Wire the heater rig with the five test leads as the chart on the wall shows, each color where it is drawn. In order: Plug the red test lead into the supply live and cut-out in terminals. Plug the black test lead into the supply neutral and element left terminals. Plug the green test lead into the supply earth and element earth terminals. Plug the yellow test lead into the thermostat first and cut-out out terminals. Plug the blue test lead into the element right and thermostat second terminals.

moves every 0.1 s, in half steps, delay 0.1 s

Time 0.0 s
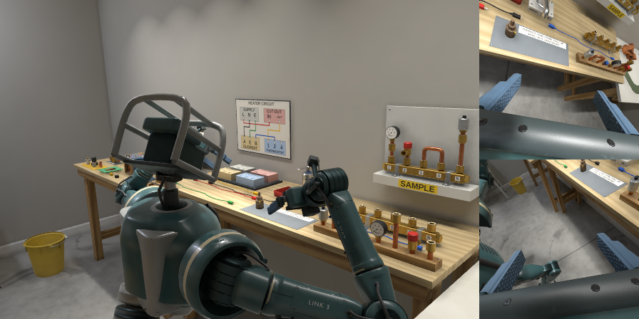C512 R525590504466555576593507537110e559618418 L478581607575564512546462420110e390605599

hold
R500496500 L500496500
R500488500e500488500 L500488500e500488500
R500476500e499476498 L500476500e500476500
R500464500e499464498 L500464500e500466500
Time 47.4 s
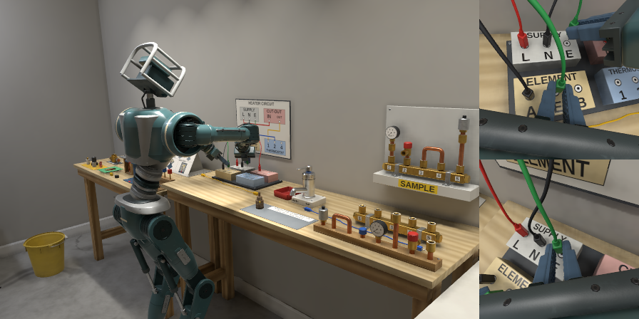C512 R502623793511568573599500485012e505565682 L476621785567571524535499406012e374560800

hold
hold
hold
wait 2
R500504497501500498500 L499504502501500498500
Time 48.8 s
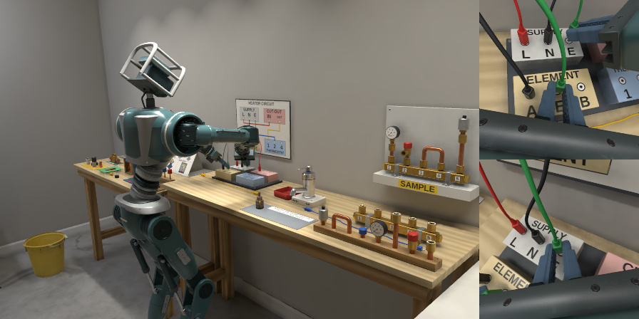C512 R502627793512567574599499485012e504568682 L476624786568569526536500407012e374562800

R501516496 L498518499
R500520494496500502500 L497518500497500503500
R500522494494500500500 L497522500
R500524494 L496526499498500506500
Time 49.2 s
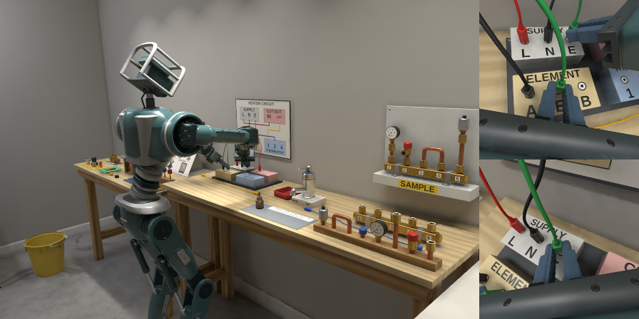C512 R502628793511567574599499485012e504569682 L476625786568569525535500406012e374563800

R501528493493500502500 L496530499
R499532492 L494534498
R499536492490502502500 L494532498496500507500
R499538492 L494536498
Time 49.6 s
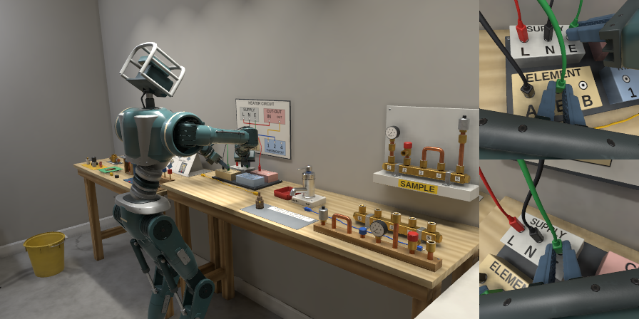C512 R502630793512566574599499486012e504570682 L476626786568569526535500406012e374564800

R499538489 L491542498496500510500e513502498
R499542489489500501500 L491548498
R499548489487500502500 L491552498495500512500
R505506504499500502500 L503504503497500503500
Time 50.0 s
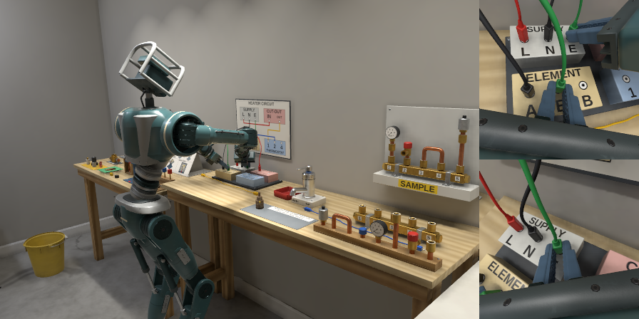C512 R502630793512566574599499485012e503570682 L476626786568568526535500407012e374564800

L502504501
hold
hold
hold
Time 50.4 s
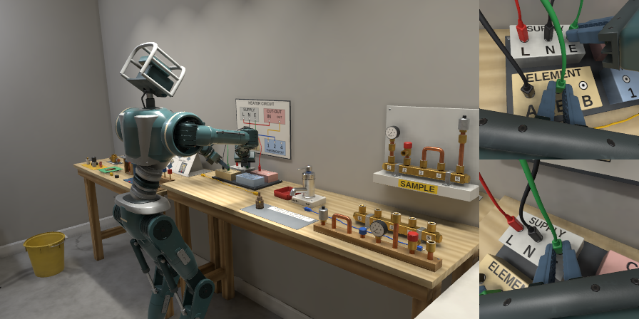C512 R502630793511566574599500485012e504570682 L476626786568569526536500407012e374564800

hold
R503504503501500498510 L498504499499500504510
R503502503501500498514 L498502499499500504514
hold
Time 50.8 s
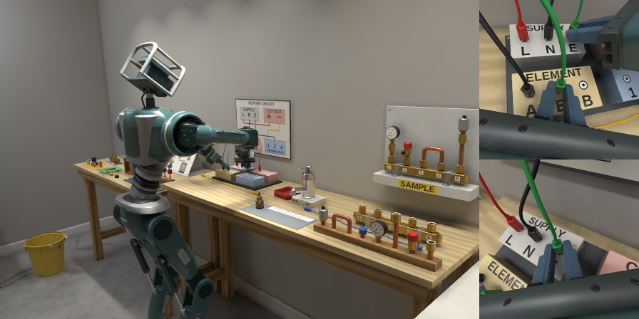C512 R502630794511566574599499485023e504570682 L475627786566571525536500407022e374563800

hold
hold
R501498498 L498496499
R498482487497500500500 L490480496500502503500
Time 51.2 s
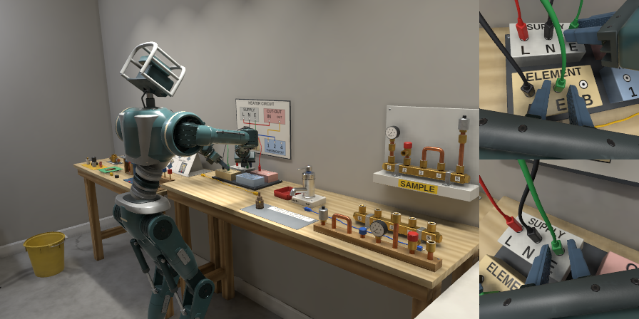C512 R502630794512566574599499485026e504570682 L475626785566571525536500407026e374563800

R497462473494498498500 L480462496502504507500
R497444458485492495500 L470448498507510514500
R498440445477488490500 L463444500509516521500
R499448443472486489500 L465450504510520528500e489430498
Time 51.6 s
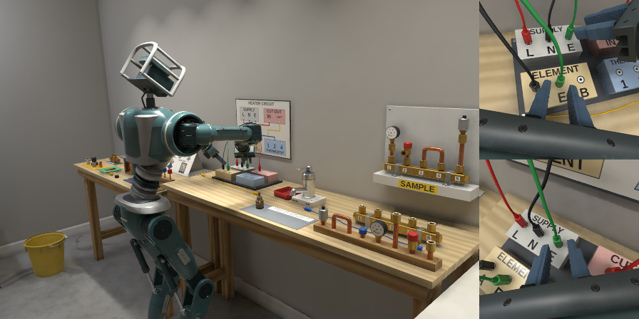C512 R502619785511572568599494490026e509560676 L469616785561576524529507404026e370554801

R498460445469484489500e510438482 L469462508511520530500e501454496
R500468445469484489500 L472470510511520530500e498454496
R502470443469484489500 L471476512511520530500e502454494
R503476439469484489500 L473478513512522529500e502462494
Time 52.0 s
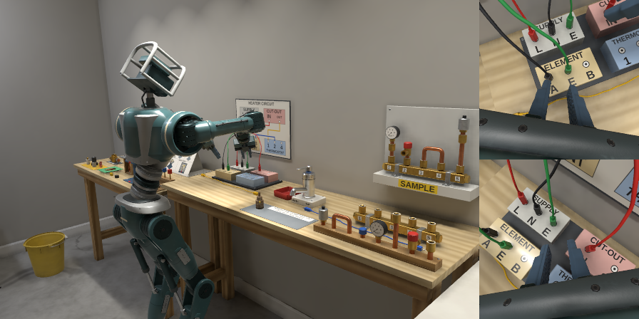C512 R502611773511585552599485504026e511549672 L463609787547586522511519402026e369543800

R504478440471486491500 L471484515510522528500e502472494
R506484439471486491500 L471490518509520529500
R504488437471484488500 L473492519511520530500
R505492436471484488500 L473496522512522529500
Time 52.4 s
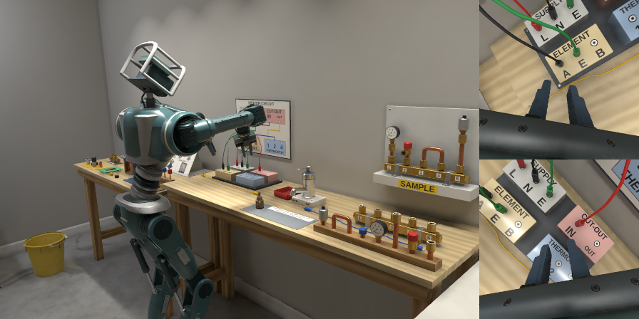C512 R503607760513593535596479519026e511542669 L457606790531593522491526404026e370538799

R505494436471486491500 L473500522512522529500
R505496436471486491500 L473502522512520529500
R507502437471486488500 L476504522512520529500
R508504436471486488500 L475510523512520529500
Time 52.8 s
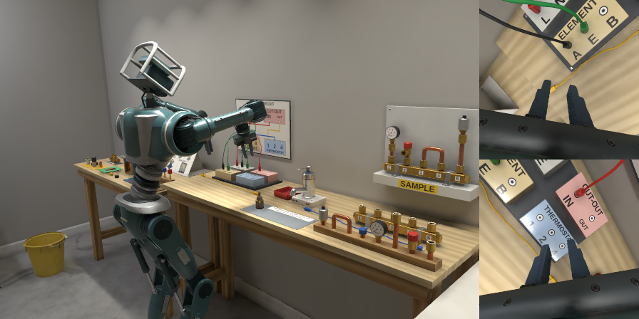C512 R505607746519597516591477535026e512538665 L451606795514595527469530410026e373535798

R507508437469486489500 L475514523511520530500
R507512440469486489500 L478514523511520530500
R506514441472484489500 L479518524512522529500
R507518443472484489500 L480520523510522528500
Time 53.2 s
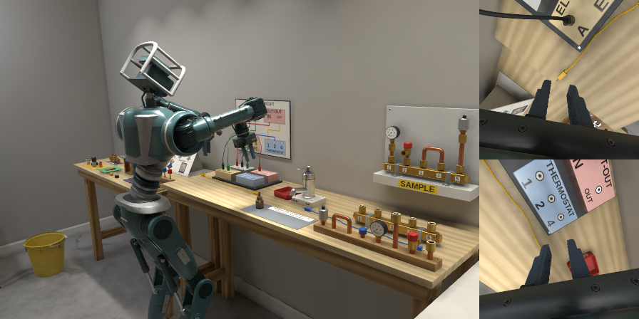C512 R506609733526597498584478549026e512536664 L446610800498594534449528419026e378535797

R508520446471486488500e495490506 L479522521510520528500
R506524450471486488500 L482524521512520529500
R507524453469486489500 L483526520512520529500
R505528454469486489500 L486526517510522528500
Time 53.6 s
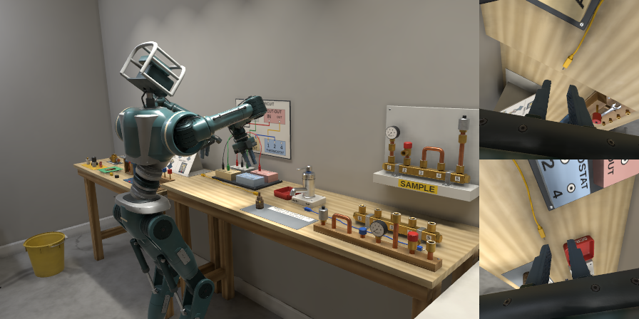C512 R508614722535592481576483563026e511535666 L442615804484589543432521430026e384536796

R505532457472484489500 L486528517510522528500
R503534463472484489500 L488530516512520529500e532526496
R503536469472486489500 L490532515512520529500e532532496
R504540474471486488500 L490534512510520528500e530536496
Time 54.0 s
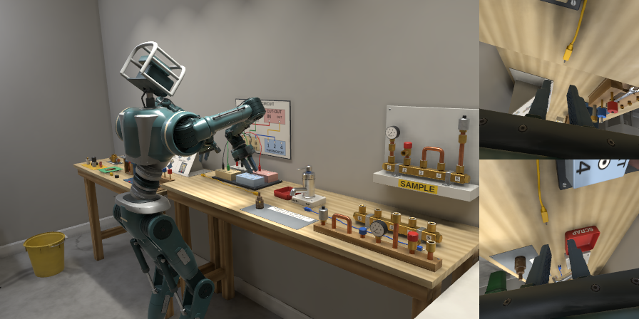C512 R509621713546583468567492574026e509538671 L439621807473581553419510443026e391541795

R504544477472486489500 L492536509512520526500e527540497
R503546484480490493500 L495538506507516519500
R502546489488494495500 L497536503504508511500
R500530494 L499522502503504505500
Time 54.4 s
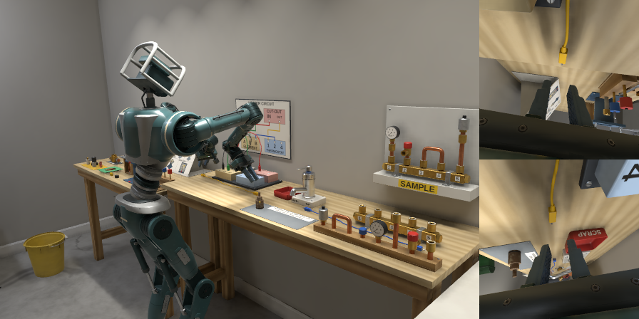C512 R510630710554574459561499579026e507544678 L438629809468573560412501452026e396548794

hold
hold
hold
R502512501 L500514503498500499500
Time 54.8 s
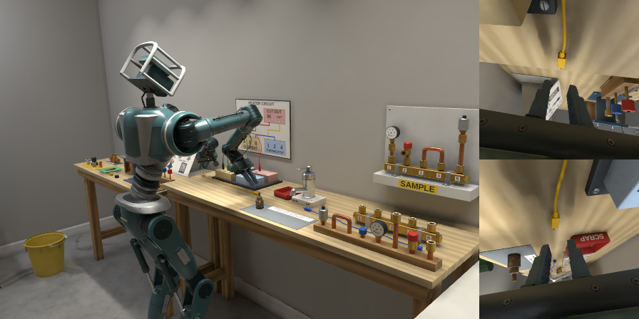C512 R510632709554574459561499580026e507545678 L438630809468572561412500453026e397548794

R502528501499502502500 L502528504497502497500e493524505
R499540502 L502542504496504499500e492544506
R497544500500502500500 L500544503497504500500
R500536500 L500538500
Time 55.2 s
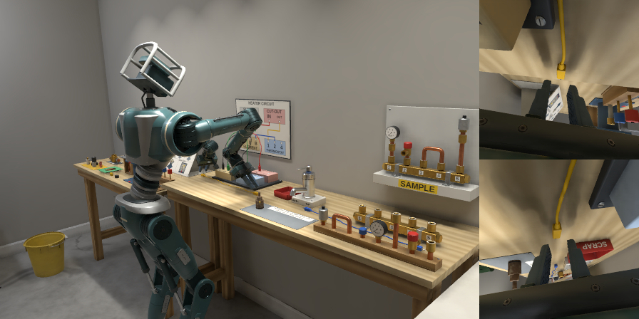C512 R509639710553574458562500579026e506550680 L438638810469574560411500455026e396555795

R500528500e500530503 L501528498
R500516500e505526494 L500518500
R500508500e507518492
hold
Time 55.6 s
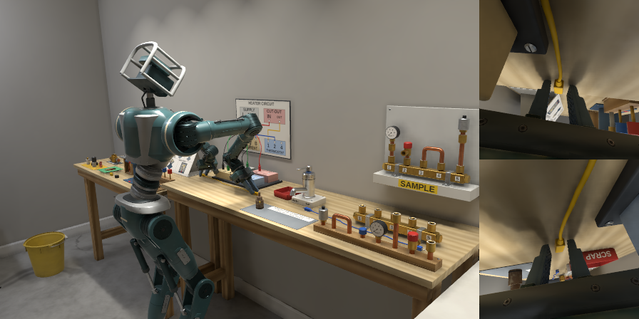C512 R509643710553574458562500579026e507555680 L438642810470574560411500455026e397558794

R500500500 L500500500
hold
R500500500500500500474 L500500500498500499474
hold
hold
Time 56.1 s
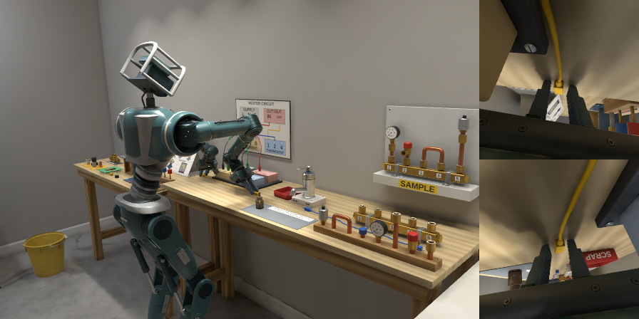C512 R509643710553574458562500579018e507555680 L438642810470574560411500455017e396558794

hold
hold
hold
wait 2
R497474503 L504474495
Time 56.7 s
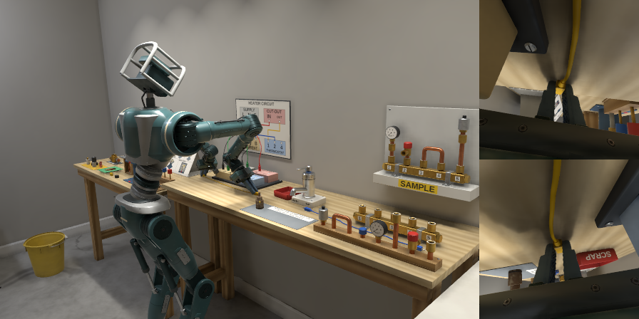C512 R509643710553574458562500579012e507555680 L438642810470574560411500455012e396558794

R496444507500502500500 L508446491
R497416516505506504500 L516418485498494496500
R499406523509512505500 L523408480495486490500
R502412525516520506500 L528414477492478485500
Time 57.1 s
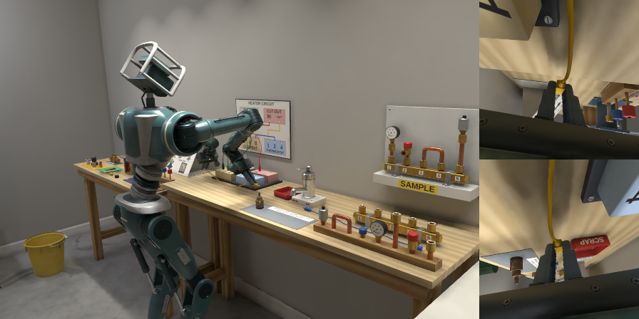C512 R509627713550576459565498576012e508546677 L441626807470576557413502451012e395549795

R503428524522526506500 L525430477490474481500
R504442522523528507500 L524444478490472478500
R506452524523528507500 L526452480490470478500
R506458524524528505500 L527458478488470477500
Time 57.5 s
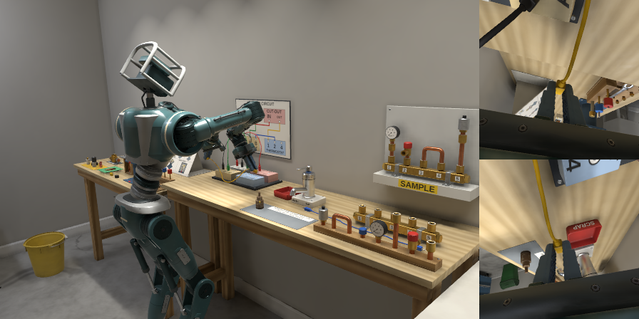C512 R510614718538585463579491560012e510540671 L447613802472585545426511434012e393544795

R509458523526528504500 L528460477490472475500
R510460525526528504500 L528462477493472475500
R510464528526526504500 L531462477493472475500
R512466529527526502500 L534466474491474474500
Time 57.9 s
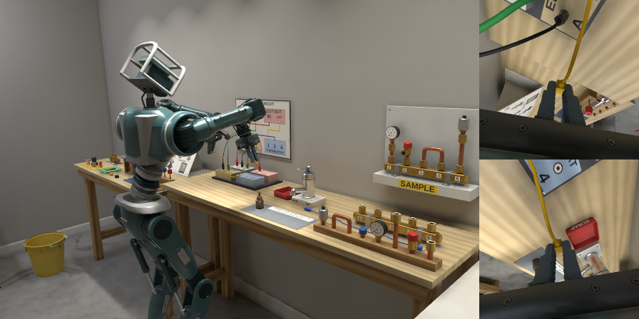C512 R512606724528592473590484540012e511537667 L453605797480592534444518419012e392542795

R512468529527524502500 L535468472491474474500
R513470530529524504500 L536470471492474472500
R514472533530522502500 L539472467494476471500
R515476534531522501500 L542476467492478469500
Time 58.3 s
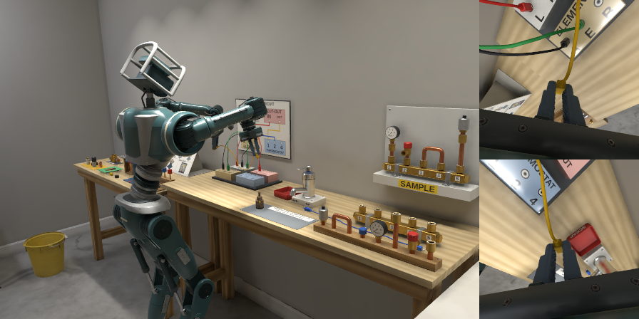C512 R514599730523597489596480519012e512535663 L461598790495596526465523409012e392540795

R517478536531520501500 L543478466492478469500
R518484537531518501500 L544484464493480468500e498494499
R518488537534516500500 L546488463493482465500
R518492537535514499500e508506478 L546490463493486465500
